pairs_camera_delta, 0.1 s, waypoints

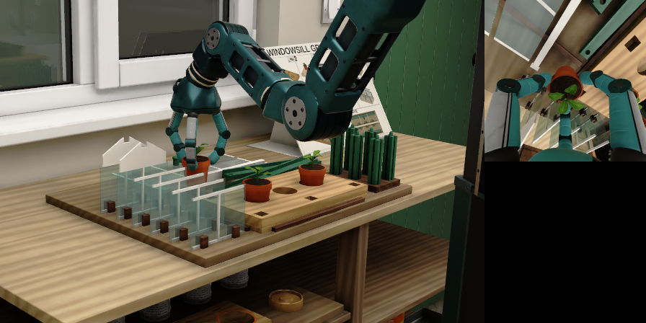R -90 -6 1494, -2 97 26, 81 17 -56, 49, tips 0 -32 152, 29 16 152, -29 17 152. Base. Camera 1380, 3 -97 -25

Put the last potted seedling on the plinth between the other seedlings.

position x=+0 y=-11 z=-3 rotation rx=+0.2 ry=-0.1 rz=+0.0 grip=-15 thumb thumb_x=+0 thumb_y=+11 thumb_z=-3 index index_x=-14 index_y=-8 index_z=-5 middle middle_x=+13 middle_y=-8 middle_z=-4 | base forward=+0 left=+0 turn_left=+0.0
